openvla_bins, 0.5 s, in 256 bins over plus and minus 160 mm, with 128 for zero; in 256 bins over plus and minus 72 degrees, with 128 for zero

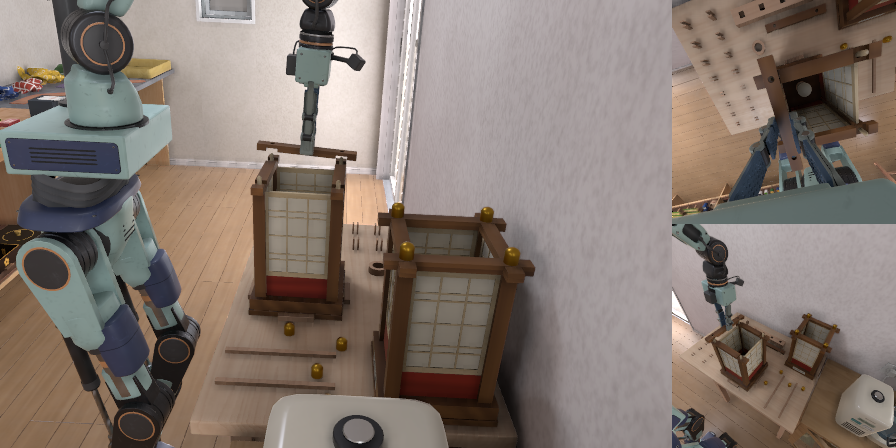R -56 -163 1062, -10 90 42, -4 41 -91, 21. Base. Camera 601, 4 -91 -41

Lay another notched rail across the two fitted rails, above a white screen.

127 134 131 127 128 128 17 128 128 128
